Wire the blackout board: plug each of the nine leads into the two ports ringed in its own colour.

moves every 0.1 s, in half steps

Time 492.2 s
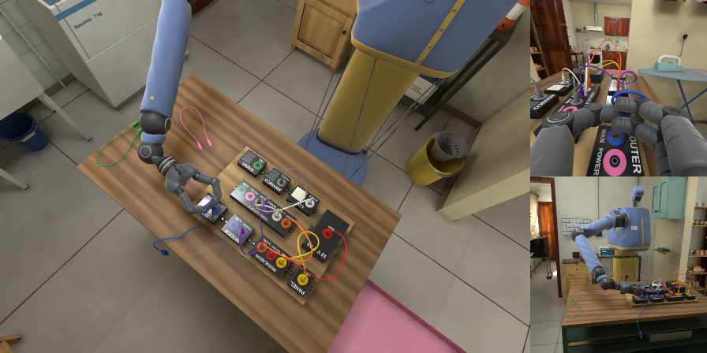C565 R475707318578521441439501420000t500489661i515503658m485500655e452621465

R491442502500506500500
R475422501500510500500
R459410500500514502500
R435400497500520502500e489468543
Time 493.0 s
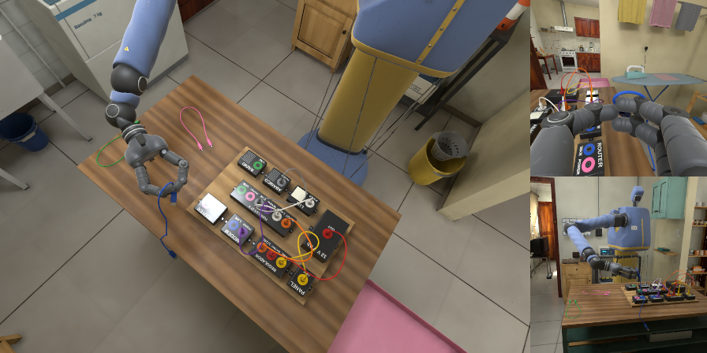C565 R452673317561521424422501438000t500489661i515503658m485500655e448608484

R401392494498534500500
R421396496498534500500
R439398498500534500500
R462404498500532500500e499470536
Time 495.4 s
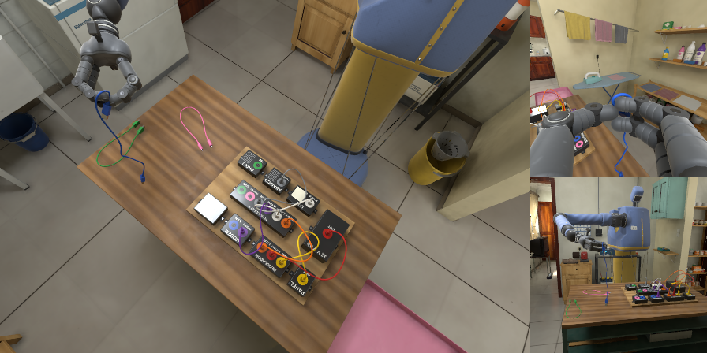C565 R418634356518521404402501482000t500489661i515503658m485500655e456590537

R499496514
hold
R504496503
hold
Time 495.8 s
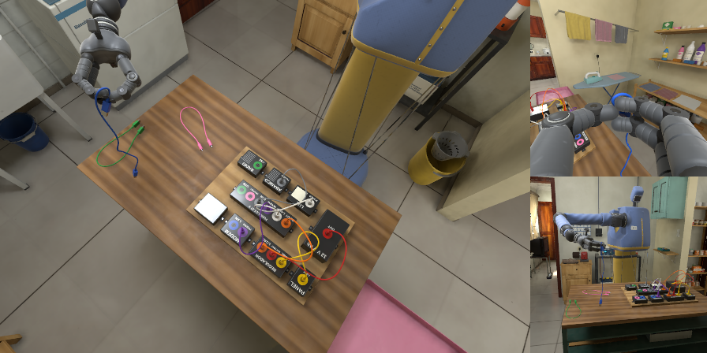C565 R417634358518521404402501481000t500489661i515503658m485500655e456589538

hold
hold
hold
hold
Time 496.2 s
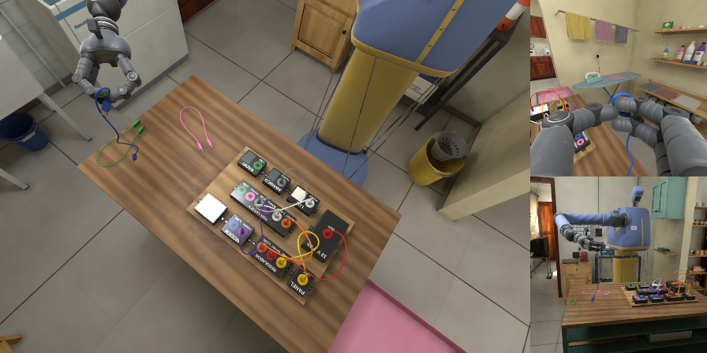C565 R417634358518521404402501481000t500489661i515503658m485500655e456589538

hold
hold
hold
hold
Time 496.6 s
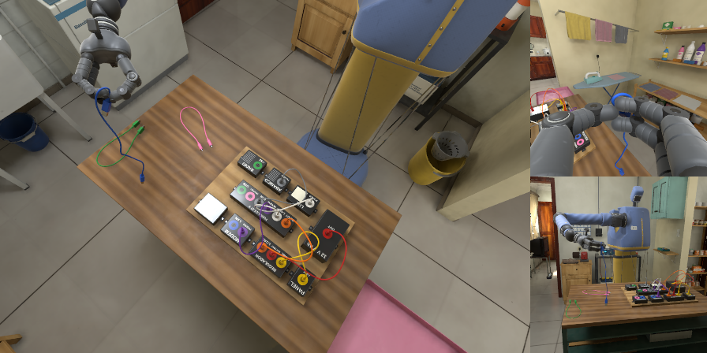C565 R417634358518521404402501481000t500489661i515503658m485500655e456589538

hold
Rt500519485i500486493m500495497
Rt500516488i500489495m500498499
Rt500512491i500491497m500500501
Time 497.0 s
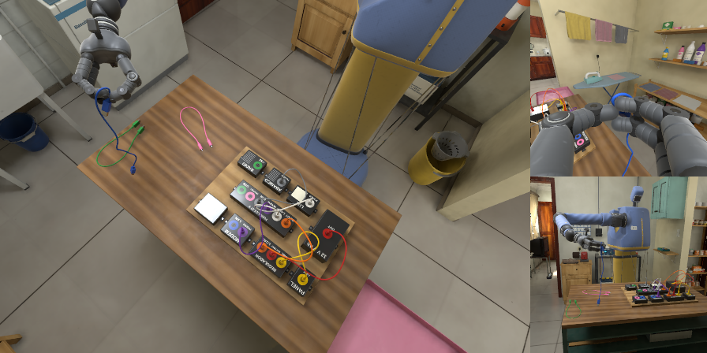C565 R417634358518521404402501481000t500489661i515503658m485500656e456589538

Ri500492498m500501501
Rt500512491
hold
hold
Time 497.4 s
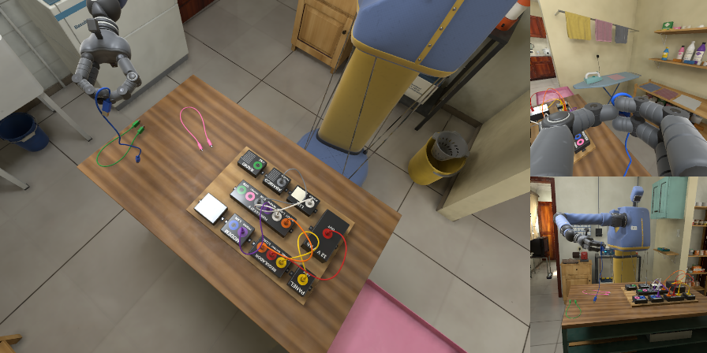C565 R417634358518521404402501481000t500488661i515503658m485501657e456589538

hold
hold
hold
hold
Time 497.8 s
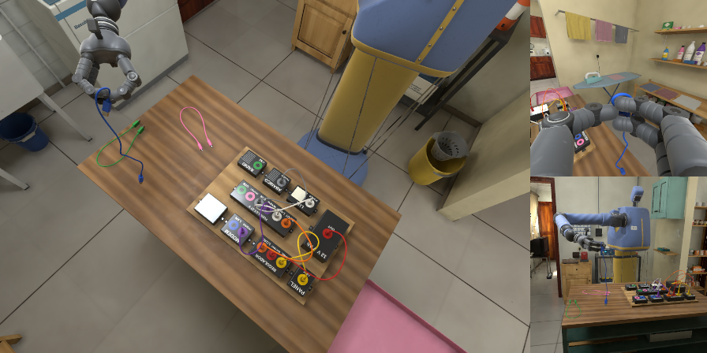C565 R417634358518521404402501481000t500488661i515503659m485501657e456589538

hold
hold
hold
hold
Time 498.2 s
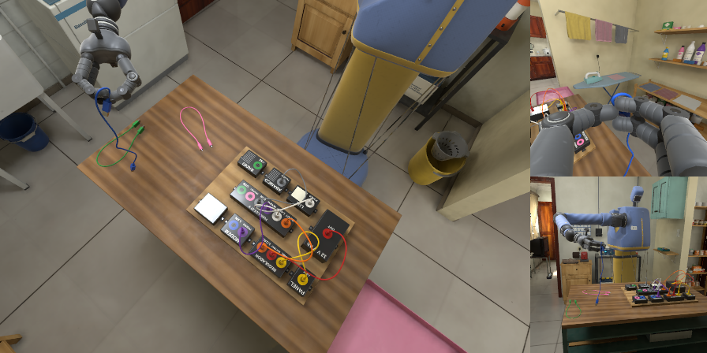C565 R417634358518521404402501481000t500488661i515503659m485501657e456589538

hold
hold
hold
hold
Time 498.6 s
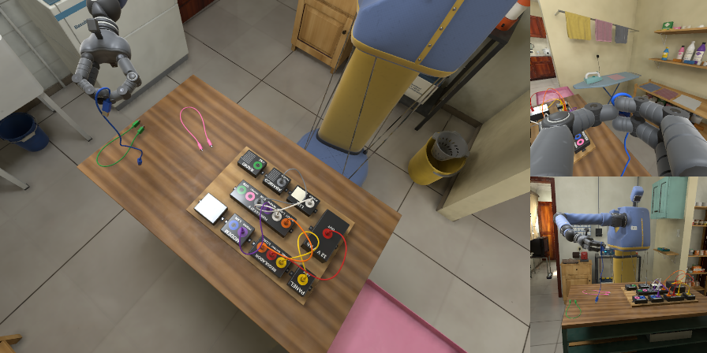C565 R417634358518521404402501481000t500488661i515503659m485501657e456589538

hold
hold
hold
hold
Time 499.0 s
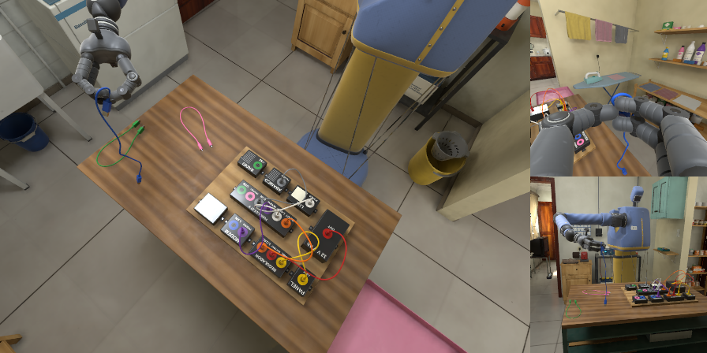C565 R417634358518521404402501481000t500488661i515503659m485502657e456589538

hold
hold
hold
hold
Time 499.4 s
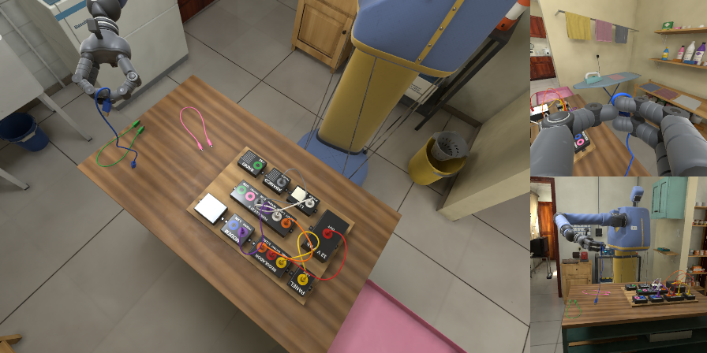C565 R417634358518521404402501481000t500488661i515503659m485502657e456589538

hold
hold
hold
hold
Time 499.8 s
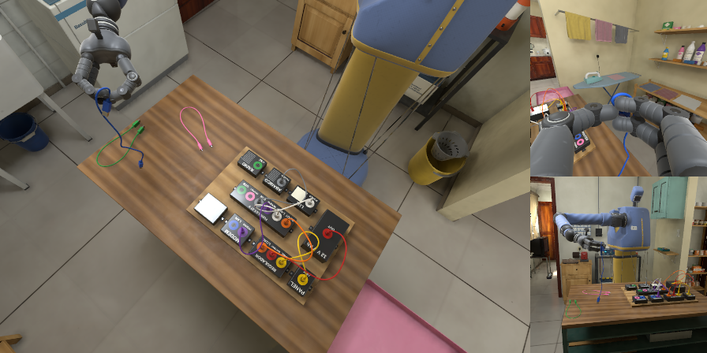C565 R417634358518521404402501481000t500488661i515503659m485502657e456589538

hold
hold
hold
hold
